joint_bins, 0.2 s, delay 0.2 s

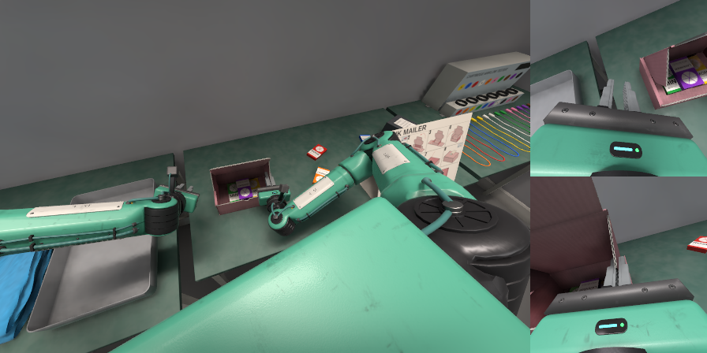R joints 56 48 -114 121 -38 -104 119, 516 -266 112, 95 -29 -7, -30 -95 -4, 2. L joints 88 27 -117 122 15 -68 78, 564 26 162, 75 -26 -61, -53 -78 -33, 18. Torso joints 679. Base. Head -29 52. Camera 121 -35 683, 54 -30 -78, -48 -88 0

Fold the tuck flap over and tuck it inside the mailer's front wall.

128 128 128 128 128 128 128 0 157 112 126 102 218 141 37 153 128 128 128 128 128 128
